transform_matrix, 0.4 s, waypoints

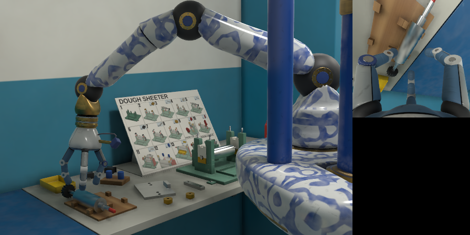R 239 583 80, -8 13 -99, -54 83 15, 66, tips 0 -41 147, 35 21 147, -36 21 147. Base. Camera -837 509 407, 97 -17 -15, -18 -98 -3
matrix: -0.837 -0.542 -0.076 0.239 -0.547 0.828 0.126 0.583 -0.006 0.147 -0.989 0.080; gripper: 0.066; thumb: 0.000 -0.041 0.147; index: 0.035 0.021 0.147; middle: -0.036 0.021 0.147
base: 0.000 0.000 0.000

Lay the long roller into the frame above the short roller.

matrix: -0.838 -0.541 -0.077 0.238 -0.546 0.828 0.125 0.583 -0.004 0.147 -0.989 0.032; gripper: 0.067; index: 0.036 0.021 0.147
